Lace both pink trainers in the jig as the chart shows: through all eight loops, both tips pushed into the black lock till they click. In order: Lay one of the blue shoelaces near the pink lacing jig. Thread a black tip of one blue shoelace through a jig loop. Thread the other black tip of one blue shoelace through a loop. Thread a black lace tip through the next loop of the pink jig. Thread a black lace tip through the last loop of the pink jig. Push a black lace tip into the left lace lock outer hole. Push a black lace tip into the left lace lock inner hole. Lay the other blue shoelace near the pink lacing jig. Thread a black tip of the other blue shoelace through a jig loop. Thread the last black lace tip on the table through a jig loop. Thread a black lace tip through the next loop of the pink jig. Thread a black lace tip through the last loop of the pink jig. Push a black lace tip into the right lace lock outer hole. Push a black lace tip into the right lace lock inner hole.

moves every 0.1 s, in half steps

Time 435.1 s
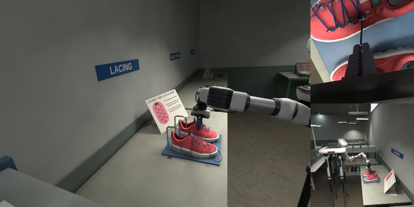C519 R562627480483598487411490544003e562552400

R557454532531490491500
R567448533527494490500
R580444533520498487500
R588440532518500485500
R592438533518500483500
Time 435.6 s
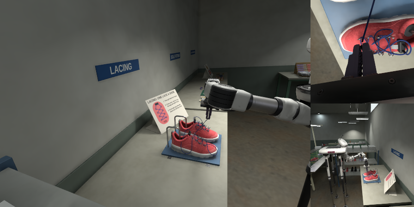C519 R581612488493599507408490538004e562549396

R592436533515500482500
R590438531514502484500
R588440532516502484500
R587442530516500484500
R581446528512500486500
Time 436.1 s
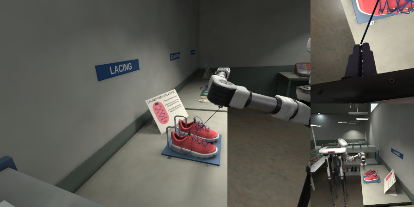C519 R604597496506598520407498538004e564546400

R573450528510502488500
R560458525
R548466521503500495500
R537476517
R526484510
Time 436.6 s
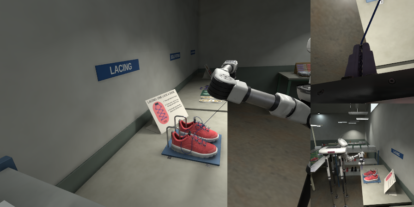C519 R617588501511597524408501538004e566542408

R513492506
R505494503
R502498502
hold
hold
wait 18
